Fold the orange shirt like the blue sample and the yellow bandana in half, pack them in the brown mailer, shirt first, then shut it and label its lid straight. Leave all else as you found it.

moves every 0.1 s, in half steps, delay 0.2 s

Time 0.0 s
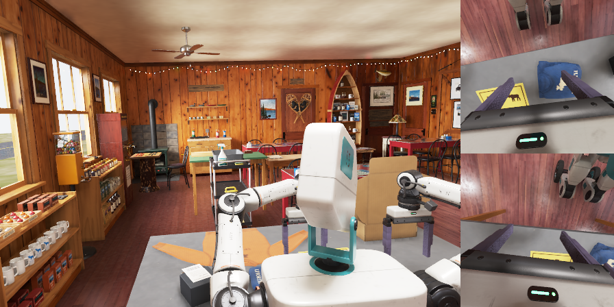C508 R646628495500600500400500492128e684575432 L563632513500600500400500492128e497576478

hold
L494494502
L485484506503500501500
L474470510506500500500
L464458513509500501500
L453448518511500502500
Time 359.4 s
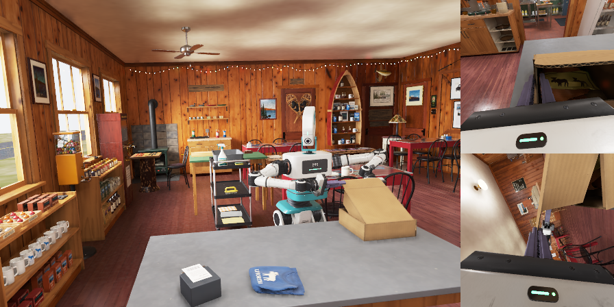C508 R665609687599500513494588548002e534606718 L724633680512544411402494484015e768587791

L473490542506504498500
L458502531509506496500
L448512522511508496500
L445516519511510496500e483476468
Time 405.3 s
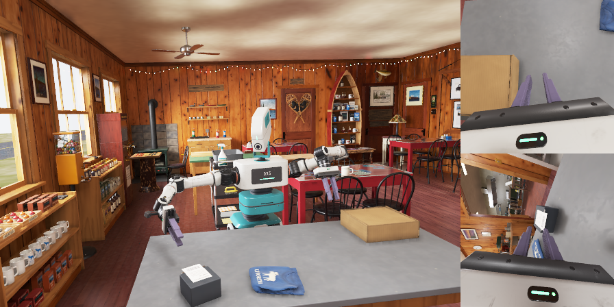C508 R443633553548533419483594529030e417602683 L632619636513588455404500472030e670569724

R518538474490500495500e516522470
R517538472489500493500e520526469
R518534469489500493500e525532469
R520532467492500495500
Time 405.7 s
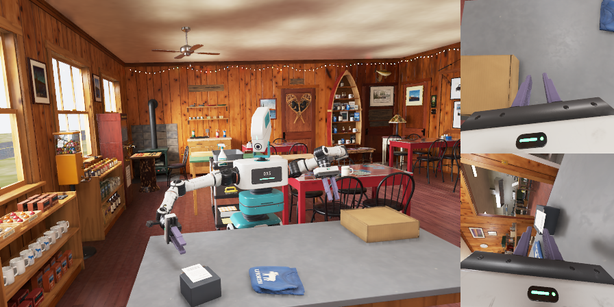C508 R446640548549526417487597522030e420606677 L632619636513588455404500472030e670569724

R523526464492500495500
R522520462494500496500
R518516469495502498500
R513508478495502498500
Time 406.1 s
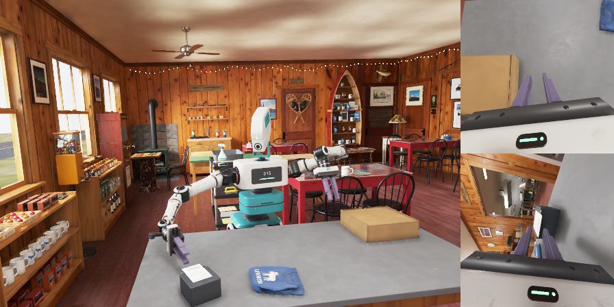C508 R451647541550517415491599515030e427614669 L632619636513588455404500472030e670569724

R507506489
hold
hold
hold
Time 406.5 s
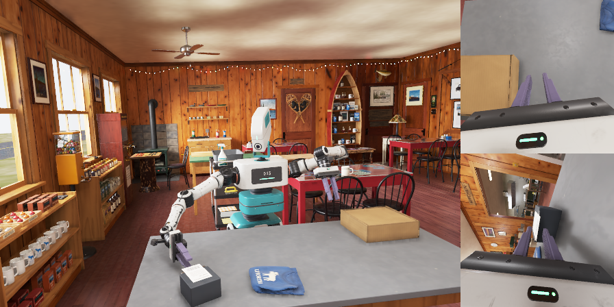C508 R454649536550514415493599512030e432618664 L632619636513588455404500472030e670569724

hold
R505500492
R509502484
R512502481
R512502481
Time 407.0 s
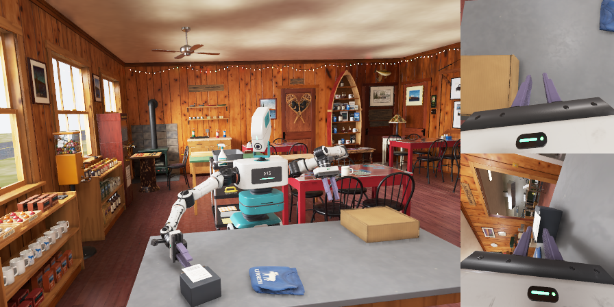C508 R454649534550514415493599512030e433619664 L632619636513588455404500472030e670569724

R510502481
R509502484
R507502491
R503500497502500499500
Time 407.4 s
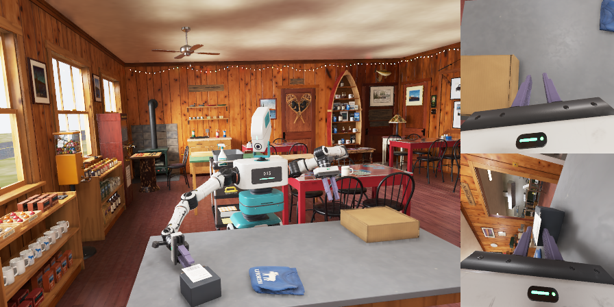C508 R457650530550514415493599512030e438620659 L632619636513588455404500472030e670569724

hold
hold
R500500500500500500470
hold
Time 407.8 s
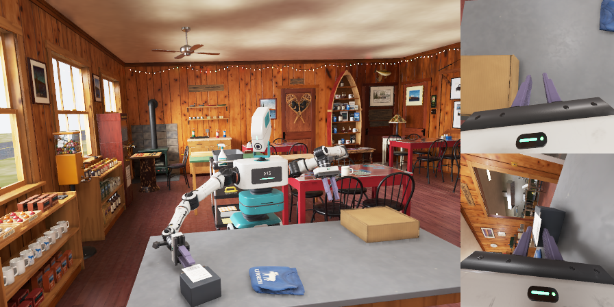C508 R457650529550514415493599513030e440620657 L632619636513588455404500472030e670569724

hold
hold
hold
hold
hold
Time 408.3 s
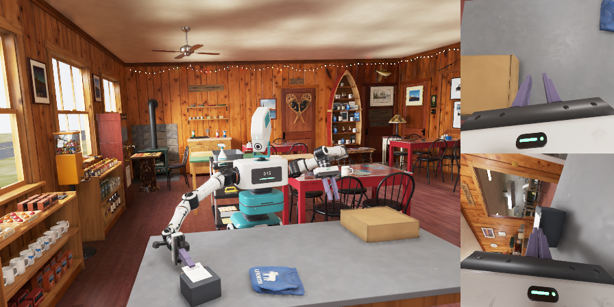C508 R457649529550514415493599512000e440620657 L632619636513588455404500472030e670569724

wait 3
R499498503
R498492505
R495482508
R492476512
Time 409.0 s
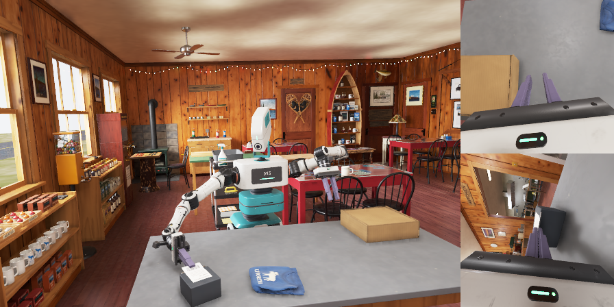C508 R457649529550514415493599512000e440620657 L632619636513588455404500472030e670569724

R492476512
R492478512
R492478514
R493478515
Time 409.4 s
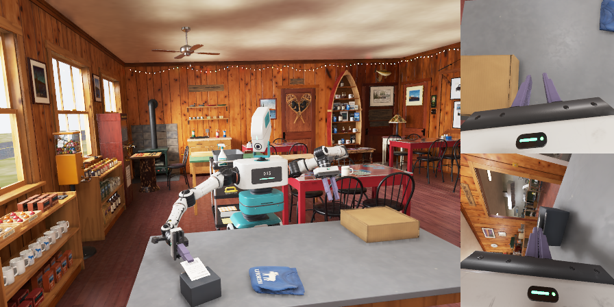C508 R456644532550514415493599513000e435617661 L632619636513588455404500472030e670569724

R491480516
R490482514
R493484511
R497488508
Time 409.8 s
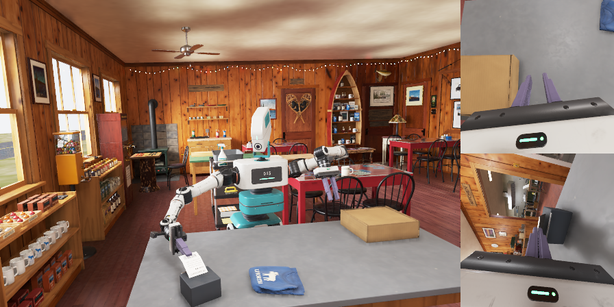C508 R454640535550514415493599513000e430614665 L632619636513588455404500472030e670569724

R498494505
hold
hold
hold
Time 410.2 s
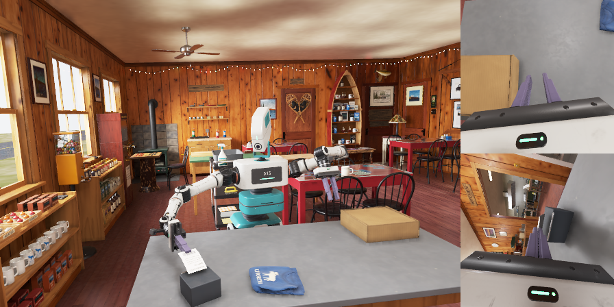C508 R453638537550514415493599513000e428612667 L632619636513588455404500472030e670569724

R496490506501500502500 L502500499502504499506
R492476514 L506500498502506499500
R488460524503498503500 L510500498503510497500
R493452533506498504500 L512498498505514496500
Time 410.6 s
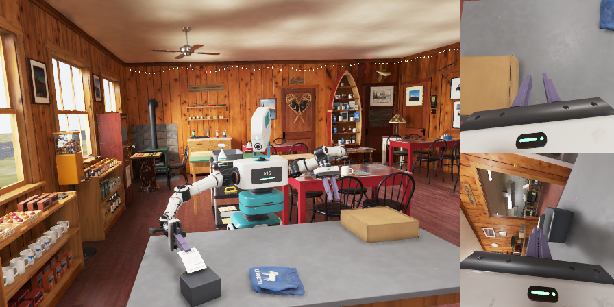C508 R452636538550515415492599513000e427612668 L632619636513589456404501474030e670569724

R521458539506494504500 L515498494505518496500
R555468539504490505500 L517500494507520495500
R577480533503488503500 L518500495506520493500
R586490529503486501500 L518498495506520493500
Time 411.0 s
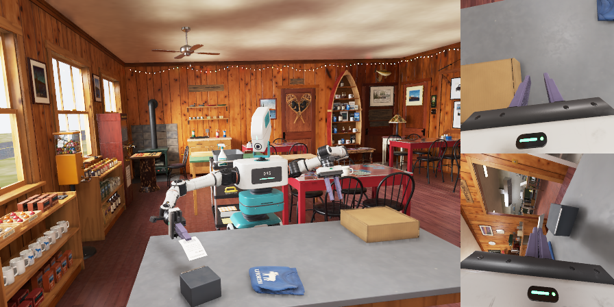C508 R455627545552519417489598516000e421605675 L635618635510590458401504485036e671570724

R590496528503486501500 L518498495507520495500
R589496526503488501500 L517500494507522495500
R589496526503488501500 L517500494506522493500
R590494528501486504500 L518500495506520493500
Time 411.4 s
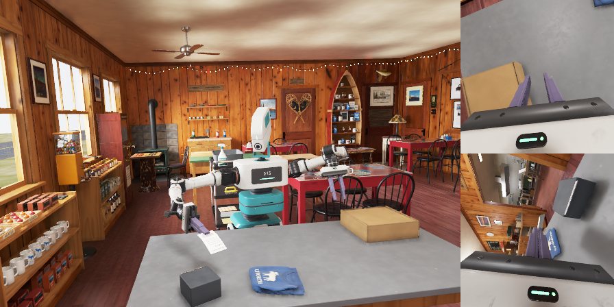C508 R474625551559522423486598517000e420603677 L639618634508592461400509501036e671571724

R590496528501486504500 L518498495506520493500
R588496529503486501500 L518498495509520495500
R587496527503486501500e512488481 L517498494509520495500e497502493
R589496526503486501500 L517500494506520493500e495498493
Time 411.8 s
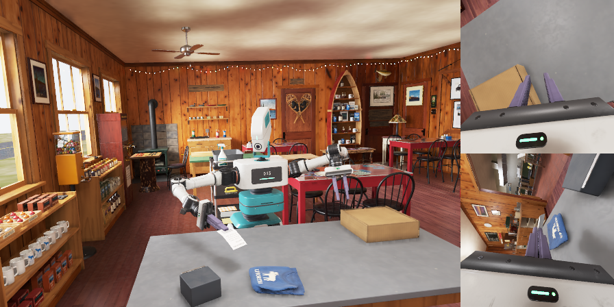C508 R493624558566524429482597517000e421602675 L643618633506593465402513518036e671572723

R590494528503488501500 L518500495506520493500e496496495
R588496529503488503500 L518498495507520495500
R585494527501488504500 L519498495507520495500
R587496527503488501500 L519500495506520493500
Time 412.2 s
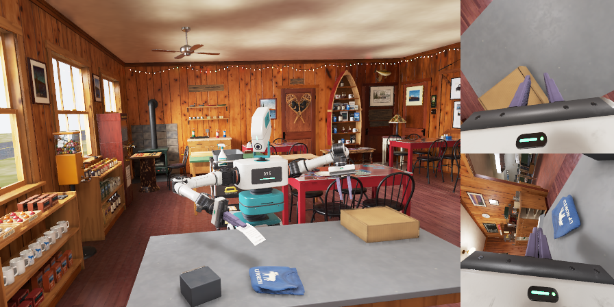C508 R513623564572527436479596517000e424600671 L647618632505595469407516534036e670572721

R589498531503488501500 L518500495506520493500
R587498531501488502500 L518498495506522493500
R587498533501488502500 L518498495507522495500
R586498534502488499500 L518498495507520495500
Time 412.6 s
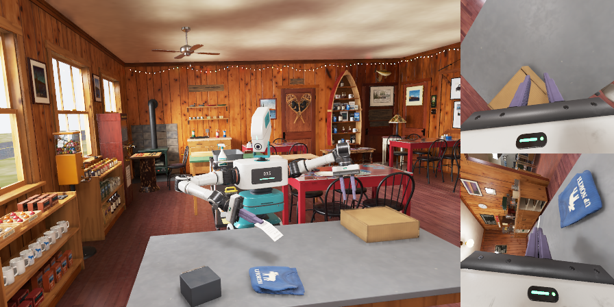C508 R533622570577529444476596516000e429596664 L651617631504596473415518549036e669572719

R584500536500488500500 L519500495506520493500
R583502537500490500500 L519500495506520493500
R583502539500490500500 L519498495506520493500
R583502539500490500500 L518498495506520493500
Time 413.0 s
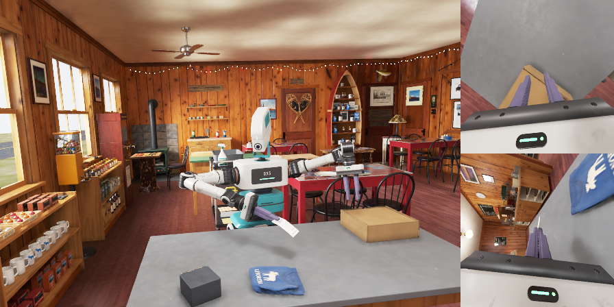C508 R551622577582529451475596515000e437590657 L655617630504597478425518563036e668572716

R583502537499490498500 L518498495508520493500
R584502536499490498500 L519498495509520495500
R583504537500490500500 L519498495507520495500
R583500539500490500500 L519500495506520493500
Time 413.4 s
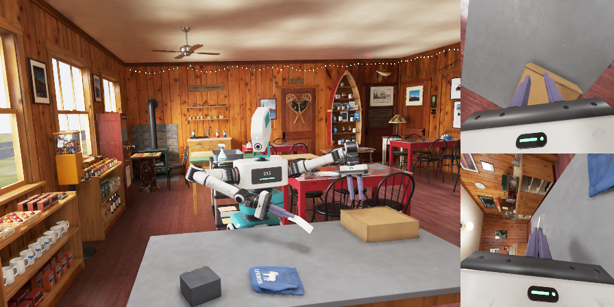C508 R570623586586528457474596512000e449580650 L659617629506598482436517575036e666571713

R583500539500490500500 L518500495506520493500
R583502537500490500500 L518498495507520495500
R583502537500488500500 L519498495507522495500
R583502539499488498500e568496487 L519498495506522493500
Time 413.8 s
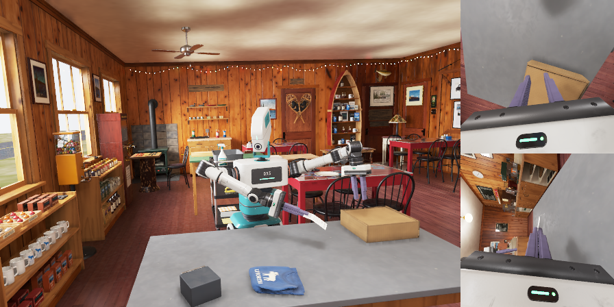C508 R589623594589528464474596510000e464573645 L663617628507599486450515585036e664571709

R583502537499490498500e571494490 L519498495506520493500
R583500539500490500500e570498493 L519498495506520493500
R583502537500490500500e569502495 L519498495506520493500
R583502537499490498500 L519498493508520493500
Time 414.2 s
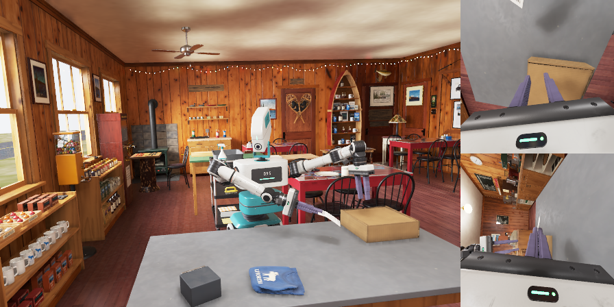C508 R607623602592528471473596508000e479572642 L667616626509599490465513593036e661571706

R581502540499490498500 L519498495508520493500
R581502538500490500500 L519500495507520495500
R583502537500490500500 L519498495507520495500
R583502537500490500500 L519498493506520493500
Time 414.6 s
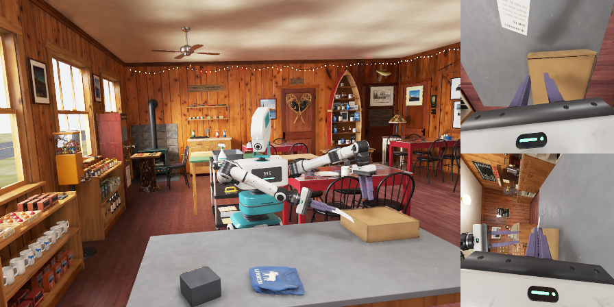C508 R626624611594527479473596506000e494574641 L672616625513599494481509598036e657570702

R581502538499490498500 L519498495506522493500
R581502538499490498500 L520498497506520493500
R573502534499492498500 L518498495506518493500
R562502528500492500500 L515498494505516496500
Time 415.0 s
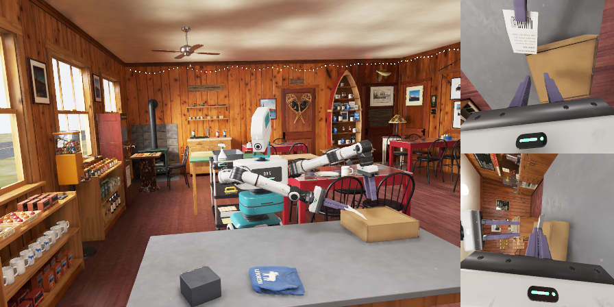C508 R644624619595527486473596503000e508582642 L676615624516599496497504600036e654571698

R546500521500494500500 L511498496503512497500
R531500514 L507500497503508497500
R515500507499498498500 L504500499
hold
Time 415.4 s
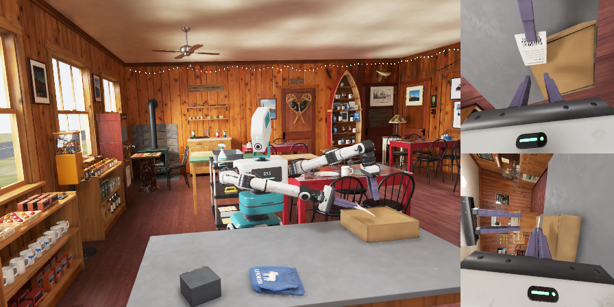C508 R657625625596527491473596502000e519592644 L679615623519598498508501600036e651571695

hold
hold
B500500501
B502500511
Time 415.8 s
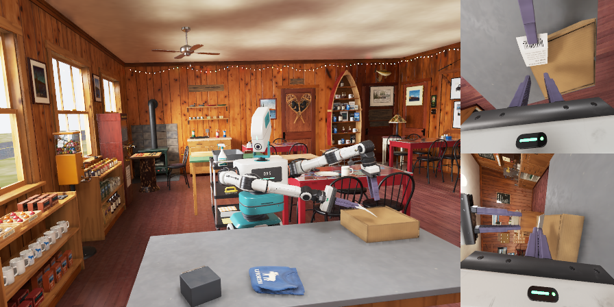C508 R658625625596526492474596502000e521594644 L679615623519598498509500600036e650571694

B505500528
R503500503 L505502502 B509500545
B511501554
R503500501 L503500501 B511501555
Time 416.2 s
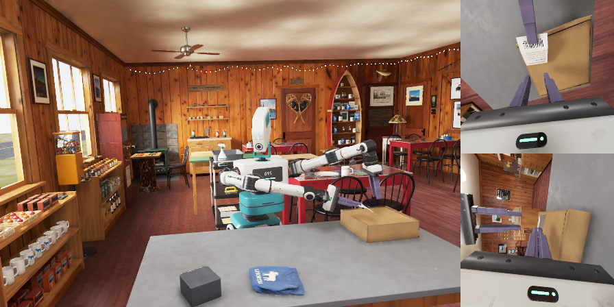C508 R665625631596526498474596500000e525594643 L686615630519598499503500600036e652571697

B509500548
B506500533
B503500514
R497500497 L497500497
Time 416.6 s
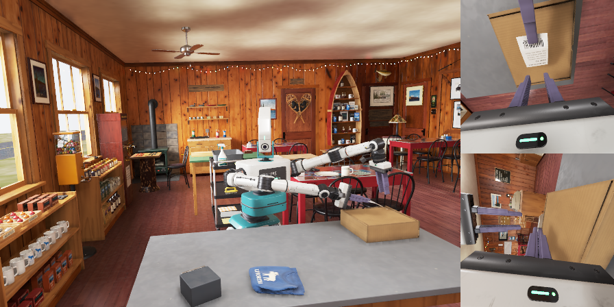C508 R683625648596527513474596496000e543594637 L705615650519598502487500599036e660571712

hold
hold
hold
L500500500
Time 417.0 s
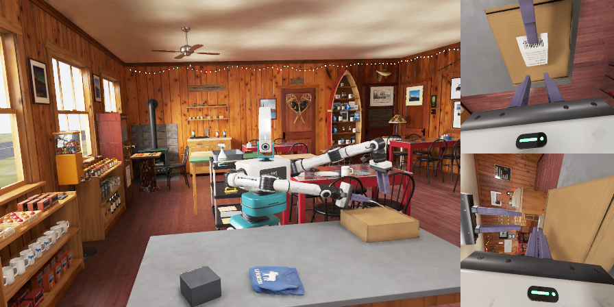C508 R684625648595526514474596496000e546594636 L705615651519598502486500599036e661571714

hold
hold
hold
R502502499 L500502500
R504506500 L500506500
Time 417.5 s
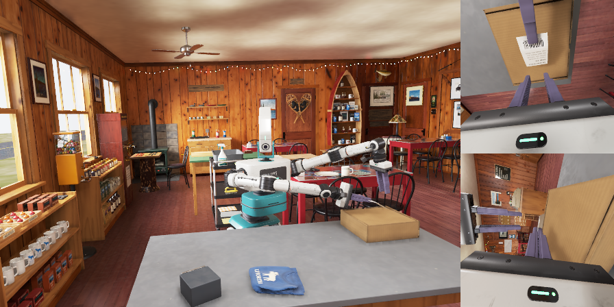C508 R684625649595526514474596496000e546594636 L705615651519598503486500599036e661571714

R505510502 L502512499
R507512502 L503514501499500503500
R511514500 L501516502
R511516500500498500500 L503516501501500502500
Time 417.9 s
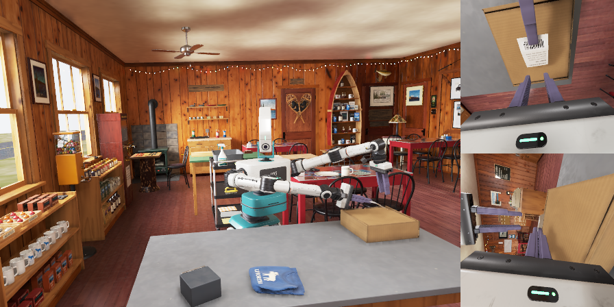C508 R685626649595526514474596496000e546595637 L705617651519598503486500599036e661571714

R511516500 L502518499501500502500
R510516498 L502518499499500503500
R511516502 L503518501
R510518503502498499500 L503518501501500502500
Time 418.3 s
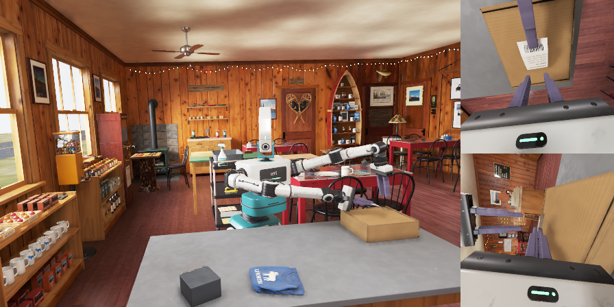C508 R687630649595526515474596496000e548601638 L706621651517598502486500599036e663573715

R506518500 L500518500501500502500
R503520497 L500518500499500503500
R500518500 L503518501
R498520501 L503518501499500503500
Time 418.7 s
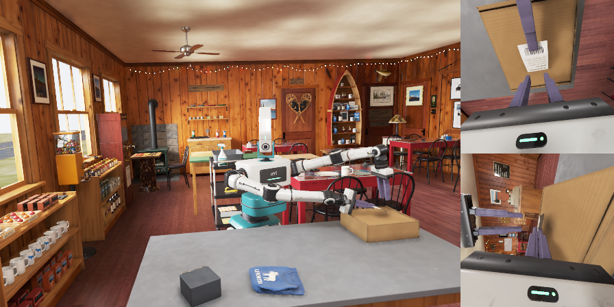C508 R689634649595526516474597496000e550608640 L706625651516599502486500599036e664575715

R496518500 L502520499
R493518498 L503518501501500502500
R491518499 L503518501
R490518497 L500518500499500503500
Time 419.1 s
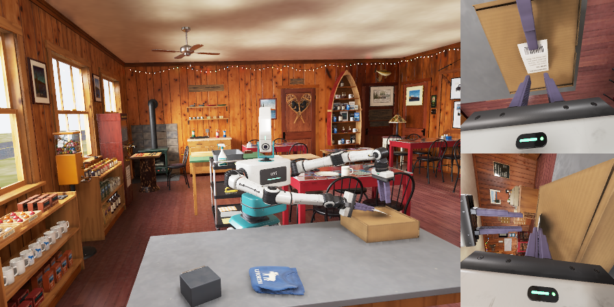C508 R688638649595526516474597496000e550611641 L707629651514599502486500599036e665577716

R493516498 L500516500
R494514500 L503514501
R496510500 L502510499501500502500
R496508500 L500508500
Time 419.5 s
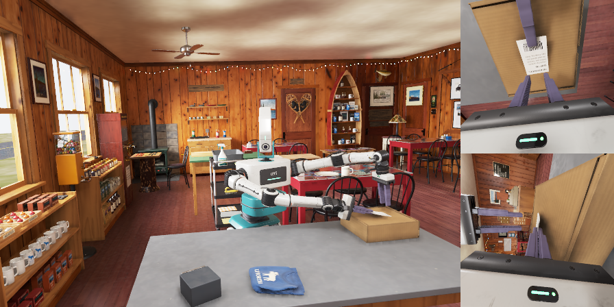C508 R687641649595526516474597496000e548614640 L707632651513599501486500599036e666579717

hold
hold
hold
L500514500
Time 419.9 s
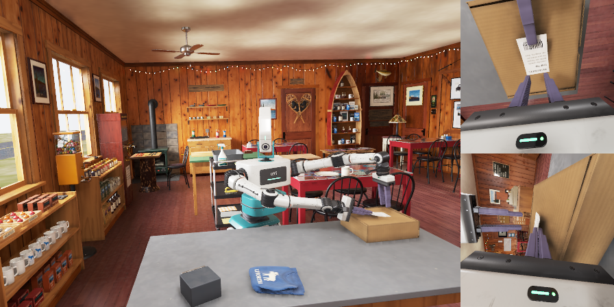C508 R686643649595526516474597496000e547615639 L707634651512599502486500599036e666580717

L503526501
L503532501
L500532500
L501532502
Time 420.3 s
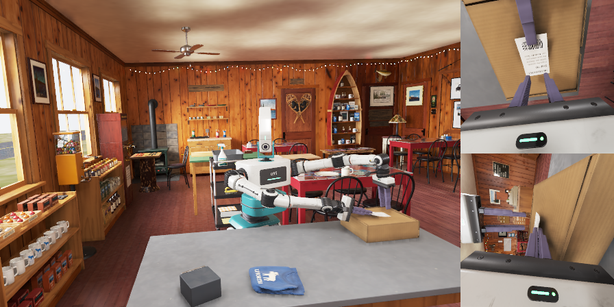C508 R686643649595526516474597496000e547615639 L707638651512599502486500599036e667581717

L503530501
L500518500
hold
L500500500
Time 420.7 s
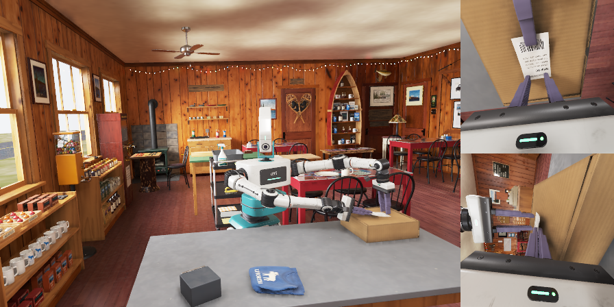C508 R686643649595526516474597496000e547615639 L707644651512599502486500599036e669584718

hold
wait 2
L500502500
L500504500
L500506500
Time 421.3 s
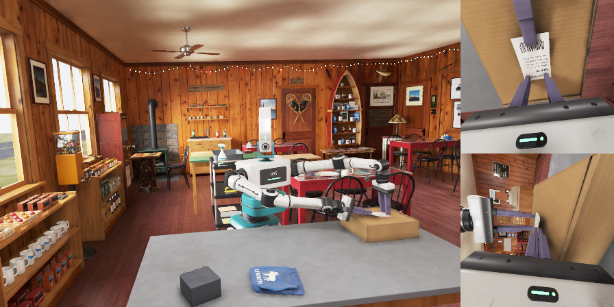C508 R686643649595526516474597496000e547615639 L707644651512599502486500599036e669584719

L500506500
L500506500
L500506500
L500506500
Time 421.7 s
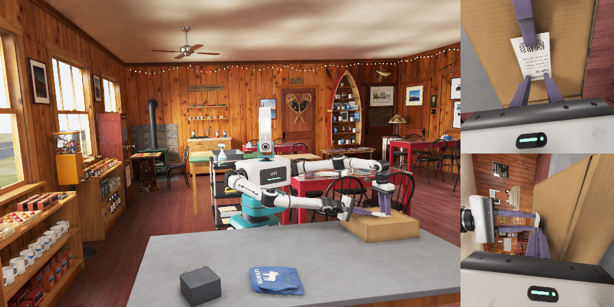C508 R686643649595526516474597496000e547615639 L707646651512599502486500599036e669585719

L501506502
L501508502
L501510502
L500500500500500500500
